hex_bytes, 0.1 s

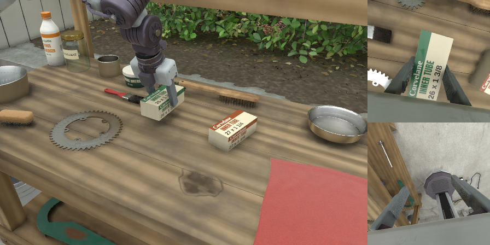R -233 336 128, 0 100 0, -46 0 -89, 104. L -52 389 724, 18 94 29, 86 -1 -50, 58. Camera 1310, 0 54 84, 100 -1 0

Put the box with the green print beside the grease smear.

80080180080080080000073B8CA7A97F17F883583B
